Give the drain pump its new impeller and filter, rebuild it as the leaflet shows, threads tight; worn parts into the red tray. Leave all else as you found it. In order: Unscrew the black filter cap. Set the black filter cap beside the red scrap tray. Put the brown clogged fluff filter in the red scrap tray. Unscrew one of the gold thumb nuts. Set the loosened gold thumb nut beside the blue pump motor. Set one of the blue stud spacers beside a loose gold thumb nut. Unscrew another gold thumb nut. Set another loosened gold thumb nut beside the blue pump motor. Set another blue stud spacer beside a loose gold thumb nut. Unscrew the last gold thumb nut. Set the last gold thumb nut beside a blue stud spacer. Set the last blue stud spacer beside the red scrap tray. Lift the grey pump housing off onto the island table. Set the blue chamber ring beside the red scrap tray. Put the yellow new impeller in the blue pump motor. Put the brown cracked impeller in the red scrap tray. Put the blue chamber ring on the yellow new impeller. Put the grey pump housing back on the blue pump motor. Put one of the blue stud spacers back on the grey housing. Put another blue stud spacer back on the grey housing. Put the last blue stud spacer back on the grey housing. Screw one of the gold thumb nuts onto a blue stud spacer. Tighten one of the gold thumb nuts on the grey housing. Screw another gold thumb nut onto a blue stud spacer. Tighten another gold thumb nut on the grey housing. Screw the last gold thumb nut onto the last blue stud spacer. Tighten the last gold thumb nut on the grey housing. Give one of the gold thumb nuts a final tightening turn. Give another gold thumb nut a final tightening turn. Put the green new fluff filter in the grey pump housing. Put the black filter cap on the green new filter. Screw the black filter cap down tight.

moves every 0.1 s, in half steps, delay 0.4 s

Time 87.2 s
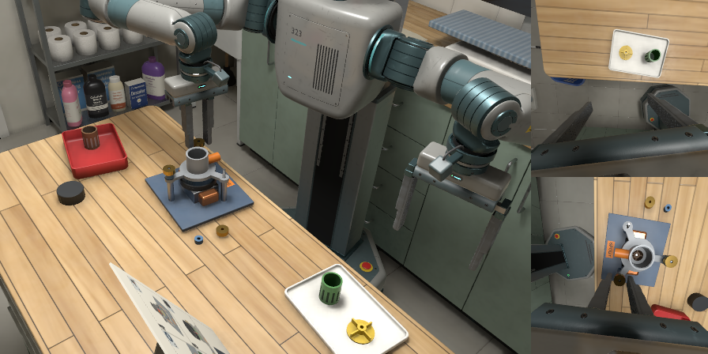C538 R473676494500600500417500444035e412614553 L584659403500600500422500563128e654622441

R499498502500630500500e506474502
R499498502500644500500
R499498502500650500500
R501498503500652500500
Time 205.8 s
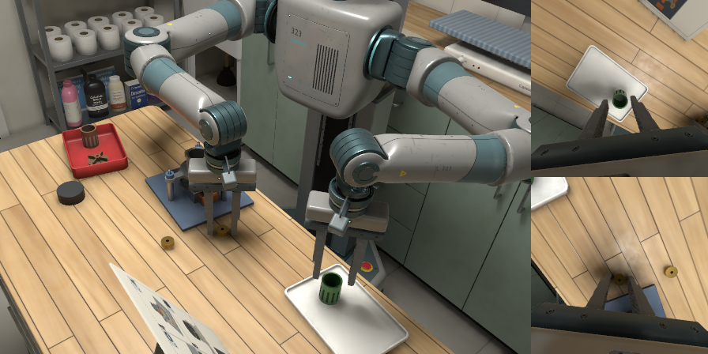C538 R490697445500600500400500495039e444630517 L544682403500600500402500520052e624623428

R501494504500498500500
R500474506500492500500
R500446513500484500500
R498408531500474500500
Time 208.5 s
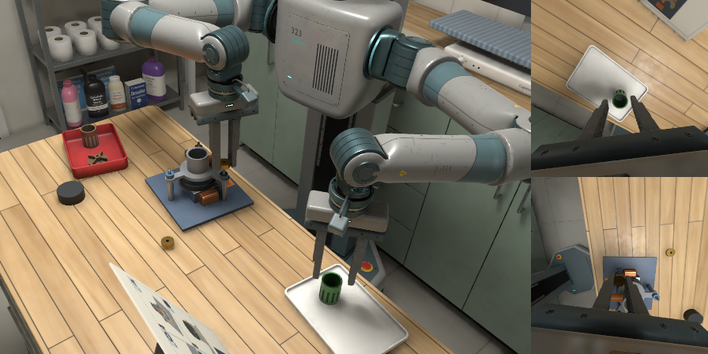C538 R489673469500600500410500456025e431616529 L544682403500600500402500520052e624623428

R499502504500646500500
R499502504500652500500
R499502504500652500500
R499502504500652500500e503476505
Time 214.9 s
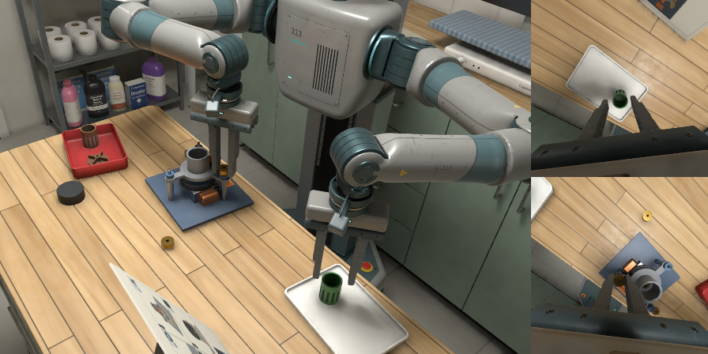C538 R489676469500600500406500534025e430615530 L544682403500600500402500520052e624623428

R499500502500650500500e508470503
R499500502500652500500
R499500502500652500500
R499500502500652500500
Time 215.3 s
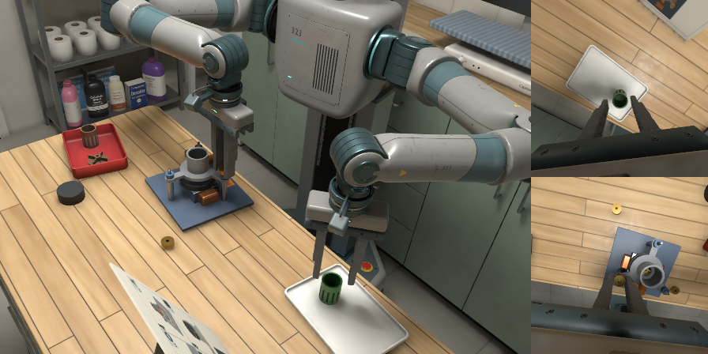C538 R489676469500600500442500581025e430612531 L544682403500600500402500520052e624623428

R499500502500650500500
R499500502500650500500e511466504
R499500502500650500500
R499500502500652500500
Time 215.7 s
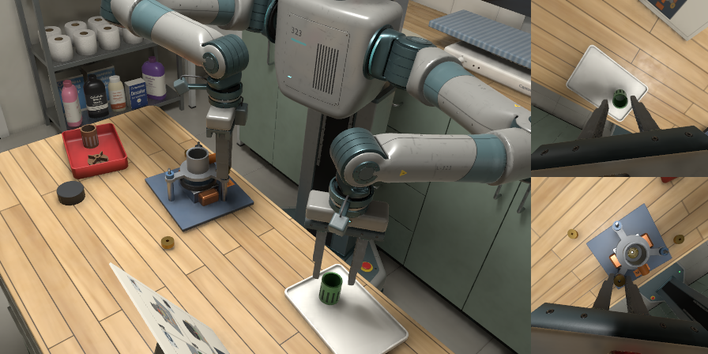C538 R489676469500600500523500597025e431607531 L544682403500600500402500520052e624623428

R499500502500652500500
R499500502500652500500
R499500502500654500500e520458504
R499500502500656500500
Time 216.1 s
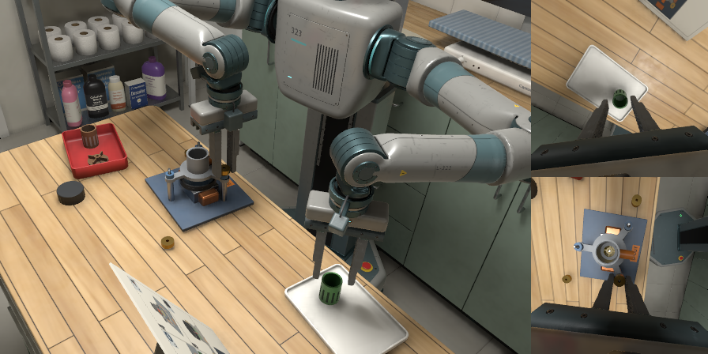C538 R489676469500600500588500547025e433601532 L544682403500600500402500520052e624623428

R499500502500658500500
R499500502500658500500
R499500504499658502500
R499500504499658502500
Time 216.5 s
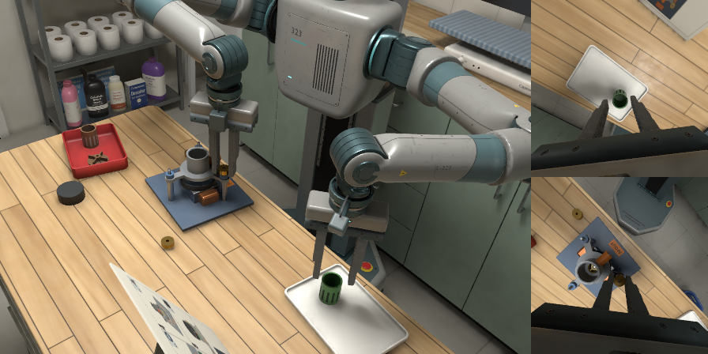C538 R489676469500600500593500463025e435595533 L544682403500600500402500520052e624623428

R499500504499658502500e541446503
R499500504499656502500
R499500504500618500500
R499500502500570500500
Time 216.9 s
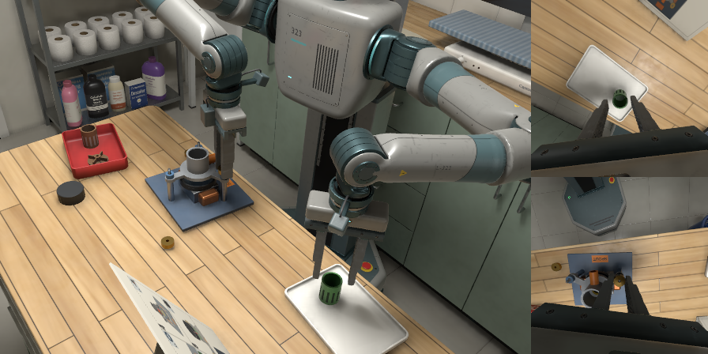C538 R489676469501600500529500404025e439587535 L544682403500600500402500520052e624623428

hold
hold
hold
hold
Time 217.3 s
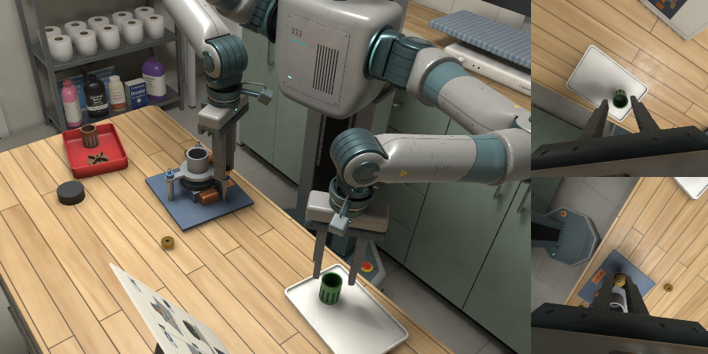C538 R489676469500600500452500412025e445578536 L544682403500600500402500520052e624623428

R499500504500500500510
hold
hold
hold
R501498503500480500500
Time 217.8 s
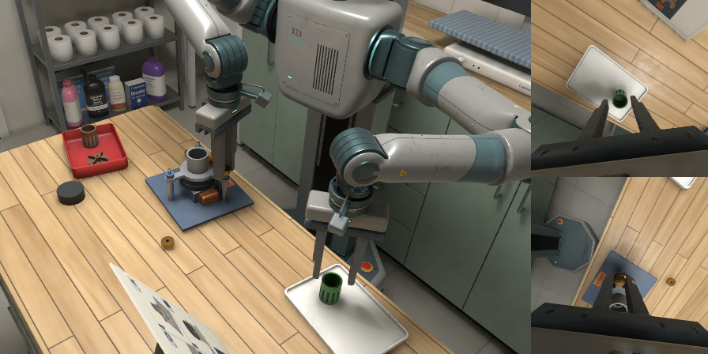C538 R489676469500600500446500416025e446577536 L544682403500600500402500520052e624623428

R501498503500434500500
R499498502500388500500
R499498502500358500500
R499500502500346500500
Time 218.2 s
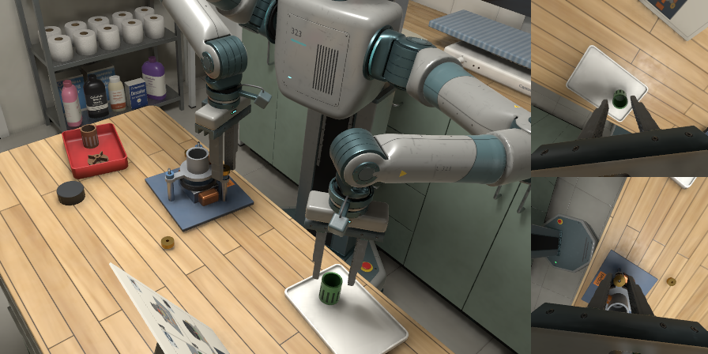C538 R489676469500600500446500416035e446577536 L544682403500600500402500520052e624623428

R499500502498344499500
R499498502498342499500
R501498503498342499500e475548492
R501498503500342500500
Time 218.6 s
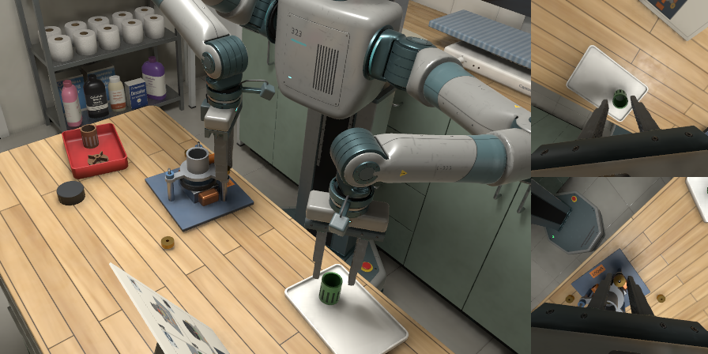C538 R489676469500600500492500400035e442583535 L544682403500600500402500520052e624623428

R501498503500342500500
R499498504500344500500
R499500504500346500500
R499500504500348500500
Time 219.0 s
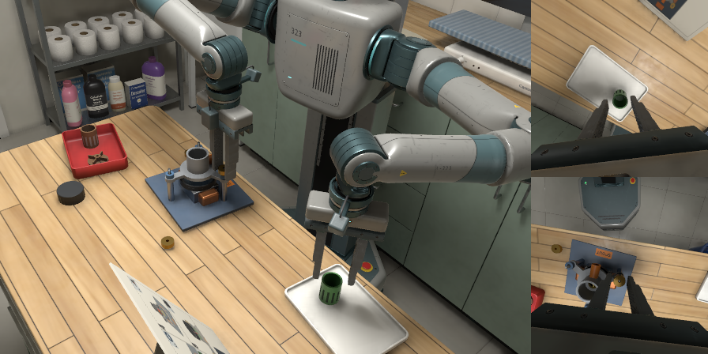C538 R489676469500600500572500431035e436592534 L544682403500600500402500520052e624623428

R501498503500348500500e492538491
R501498503500348500500
R499498502500350500500
R499498502500350500500
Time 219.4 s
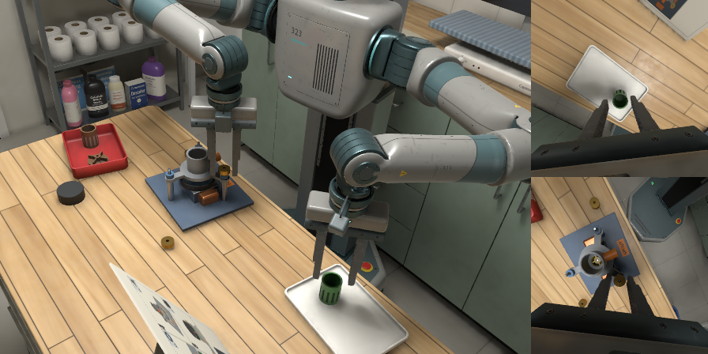C538 R489676469500600500599500512035e434599533 L544682403500600500402500520052e624623428

R499498504500350500500
R499500504500350500500e496530492
R501498504500350500500
R501498503500350500500
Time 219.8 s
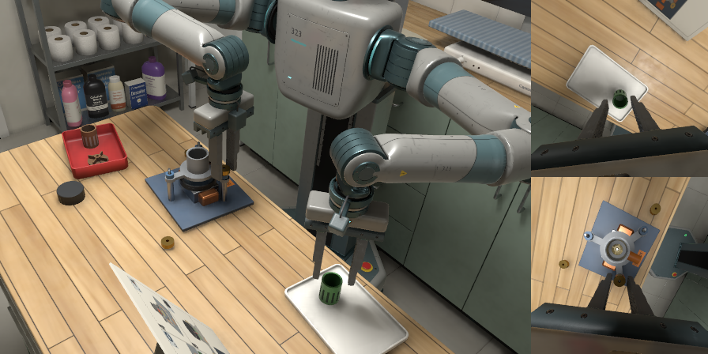C538 R489676469500600500555500583035e432605532 L544682403500600500402500520052e624623428

R499498502500348500500
R499500502500350500465
R499500504500382500500
R499498502500430500500
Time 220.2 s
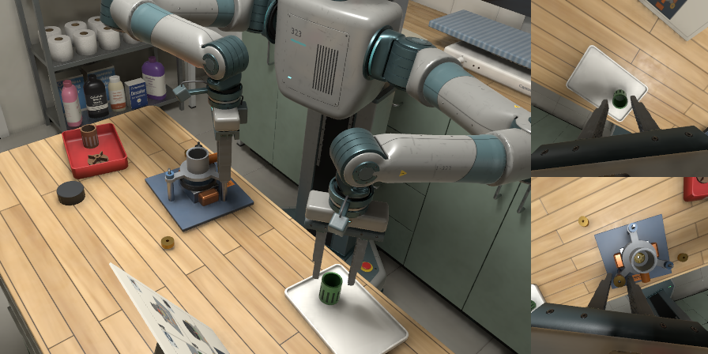C538 R489676469500600500474500597035e431610531 L544682403500600500402500520052e624623428

hold
hold
R499498502500532500500
R499498504500580500500e504482501
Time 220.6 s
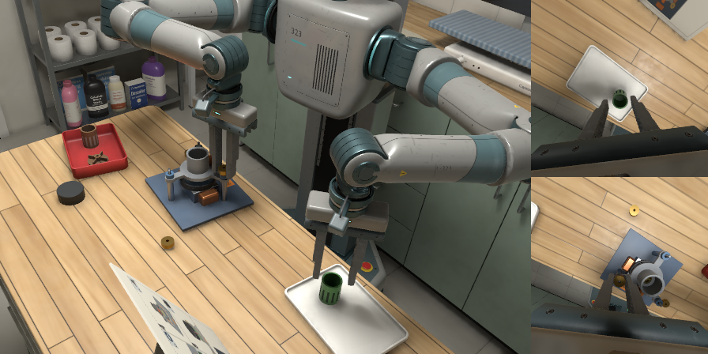C538 R489676469500600500412500547026e430615530 L544682403500600500402500520052e624623428

R499498504500622500500
R501498504500644500500
R501498503500650500500
R501498503500650500500
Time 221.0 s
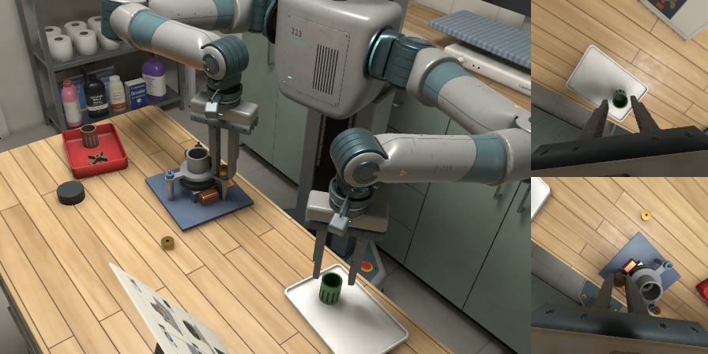C538 R489676469500600500407500538026e430615530 L544682403500600500402500520052e624623428

R501498503500650500500e508470503
R501498503500650500500
R501498503500652500500
R501498503500652500500
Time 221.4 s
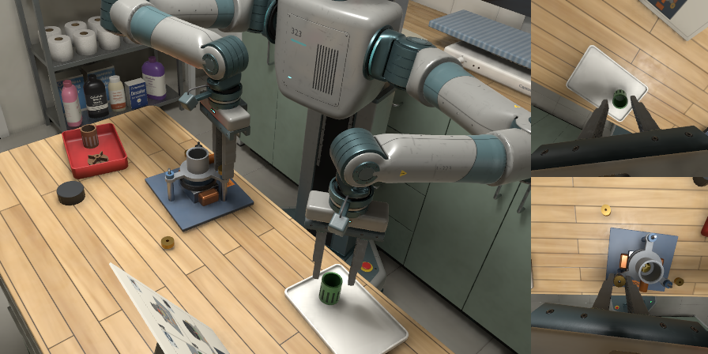C538 R489676469500600500456500590026e431611531 L544682403500600500402500520052e624623428

R499498502500652500500
R499498502500650500500e511466504
R499498502500650500500
R499498502500652500500
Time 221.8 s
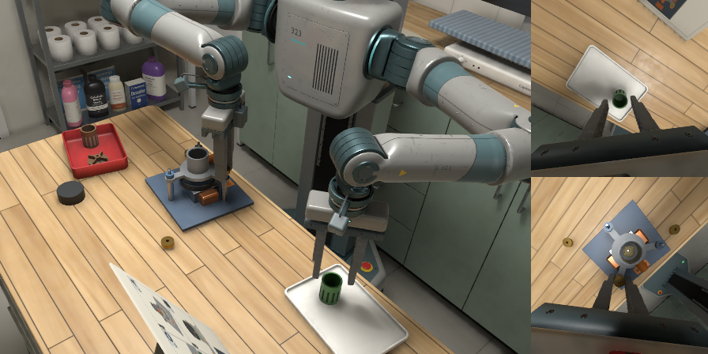C538 R489676469500600500539500592026e432606532 L544682403500600500402500520052e624623428

R499498502500652500500
R499500502500654500500e520458503
R499500502500656500500
R499500502500658500500
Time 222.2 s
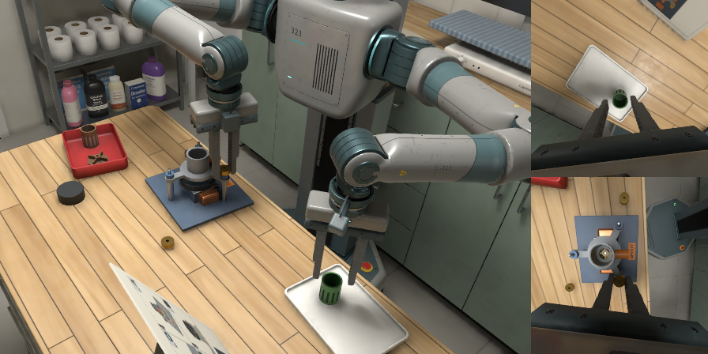C538 R489676469500600500595500531026e433600533 L544682403500600500402500520052e624623428

R499500502500658500500
R499500502500658500500
R499500502500658500500
R499500502499660502500e541448503
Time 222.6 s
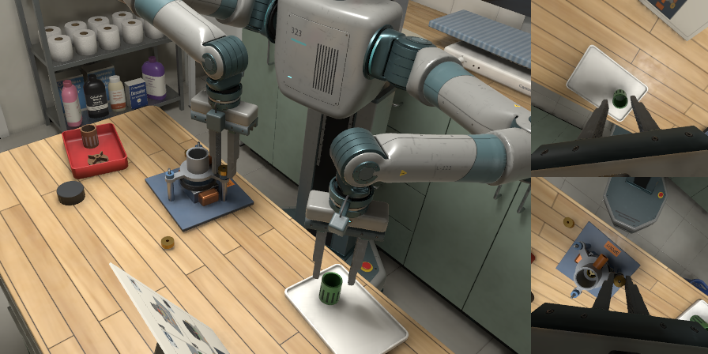C538 R489676469501600500585500448026e436593534 L544682403500600500402500520052e624623428

R497500503499652502500
R497500503500610500500
hold
R499500504502522501500
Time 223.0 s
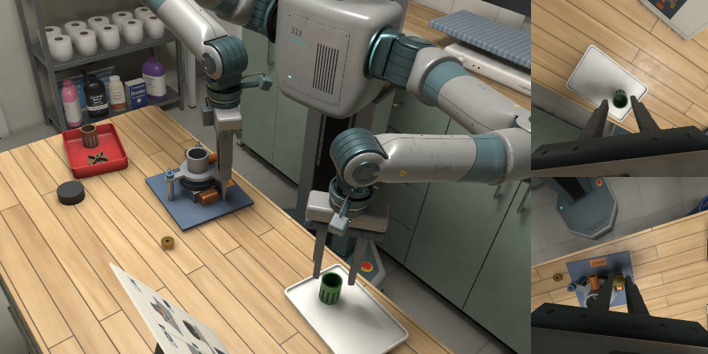C538 R489676469501600500513500401026e440586535 L544682403500600500402500520052e624623428

hold
hold
hold
R499500504500498500510
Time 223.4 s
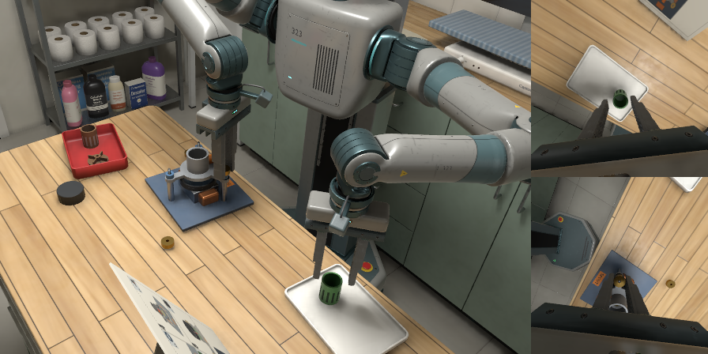C538 R489677469500600499447500415026e445579536 L544682403500600500402500520052e624623428

hold
hold
hold
R499496502500472500500
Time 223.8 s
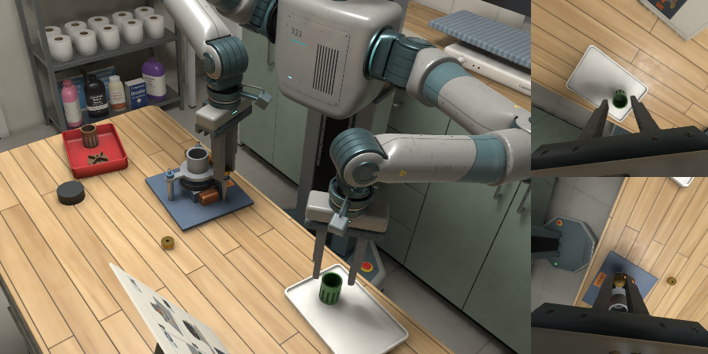C538 R489677469500600500444500417026e445578536 L544682403500600500402500520052e624623428

R501496503500426500500
R499496502500380500500
R499498502500354500500
R499498502500344500500
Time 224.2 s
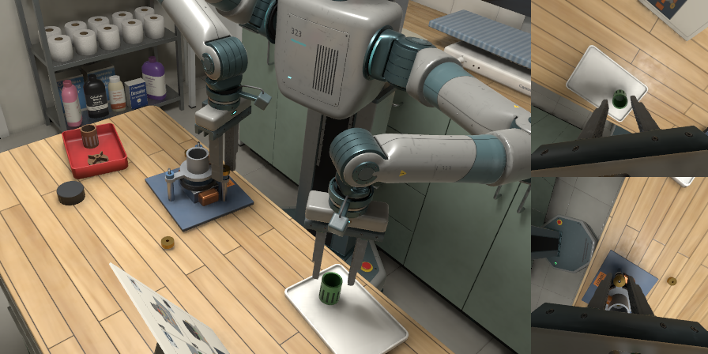C538 R489677469500600500445500416036e445578536 L544682403500600500402500520052e624623428

R499498504500342500500e472552491
R501498504500342500500
R501498504500342500500
R501498503498342499500
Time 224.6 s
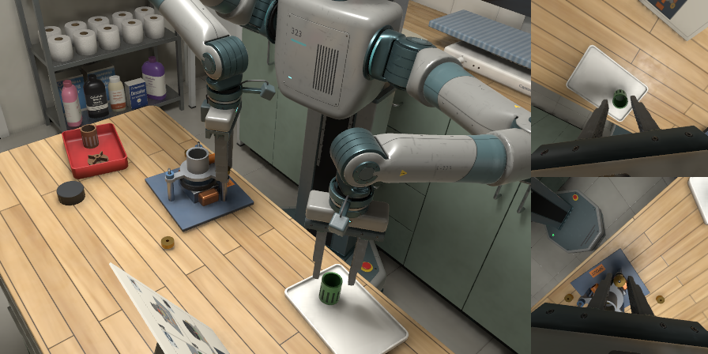C538 R489676469500600500495500400036e441584535 L544682403500600500402500520052e624623428

R499498502498344499500
R499498502498348499500
R499498504500350500500e489540490
R501498504500350500500
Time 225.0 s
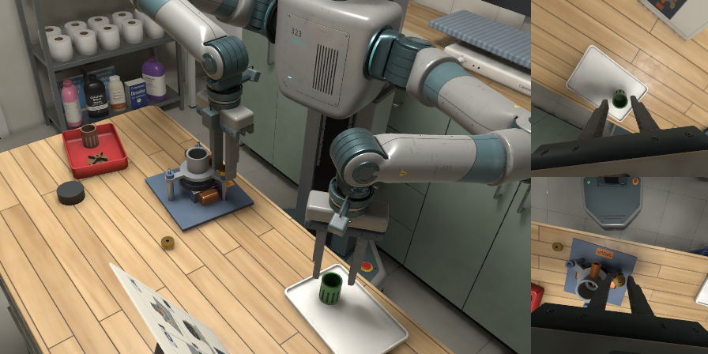C538 R489676469500600500575500433036e437592534 L544682403500600500402500520052e624623428

R499498502500348500500
R499500502500348500500
R499500502500348500500
R499498502500350500500e497532491
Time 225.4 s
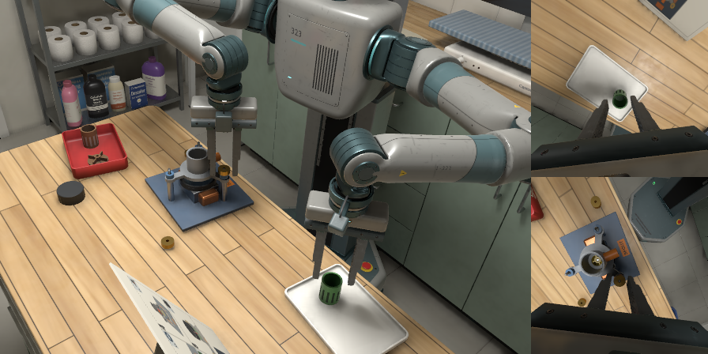C538 R489676469500600500599500514036e433600533 L544682403500600500402500520052e624623428

R501498504500350500500
R501498504500350500500
R501500504500348500500
R499498502500348500500
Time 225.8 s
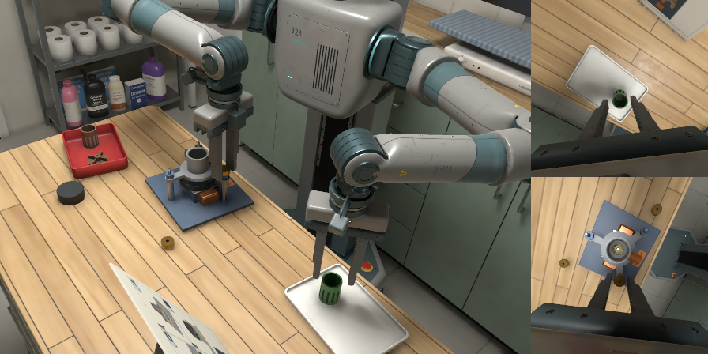C538 R489676469500600500554500584036e432606532 L544682403500600500402500520052e624623428

R499498502500348500500
R499498502500352500464e500522494
R499498502499388502500
R501498503499434502500
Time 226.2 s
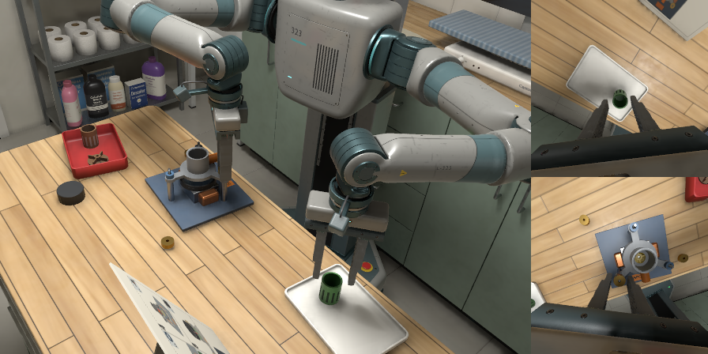C538 R489676469500600500472500596036e431611531 L544682403500600500402500520052e624623428

hold
R499498502500496500500
R499498502500538500500
R499498502500584500500
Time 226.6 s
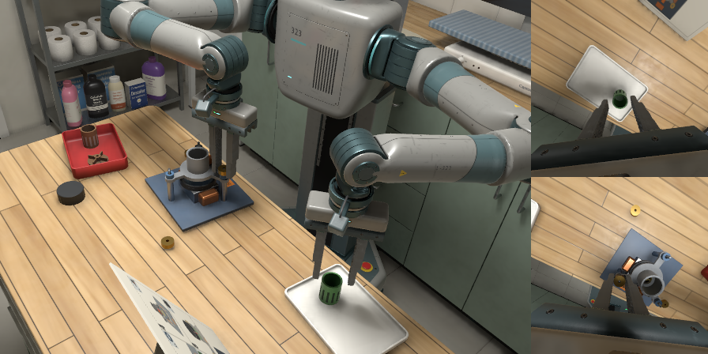C538 R489676469500600500411500546026e430614530 L544682403500600500402500520052e624623428

R499498502500626500500
R501498503500644500500
R501500503500650500500
R501500503500650500500e504472506
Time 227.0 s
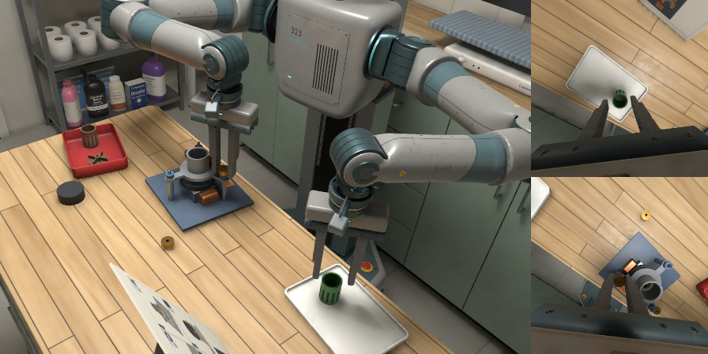C538 R489676469500600500408500539026e430614530 L544682403500600500402500520052e624623428

R501500503500650500500
R501500503500650500500
R501500503500652500500
R501500503500652500500
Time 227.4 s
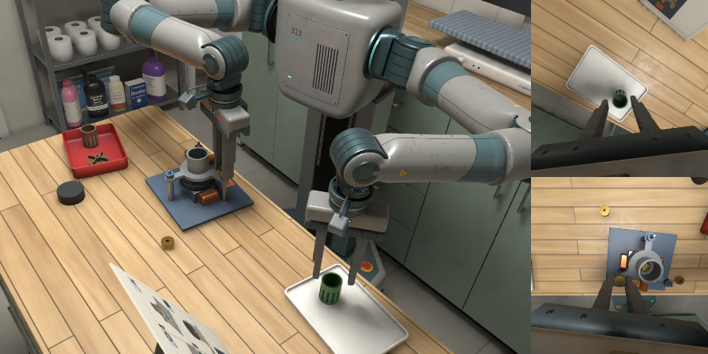C538 R489676469500600500458500591026e431612530 L544682403500600500402500520052e624623428

R501500503500652500500e509468503
R501500503500650500500
R499500502500650500500
R499500502500650500500
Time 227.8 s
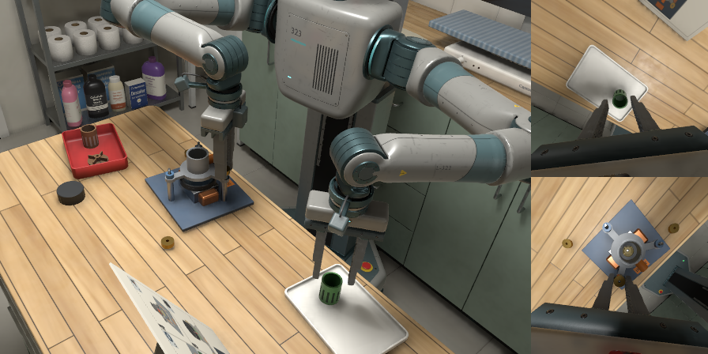C538 R489676469500600500541500591026e432606532 L544682403500600500402500520052e624623428

R499500502500652500500e518462504
R499500502500654500500
R499500502500656500500
R499500502500658500500
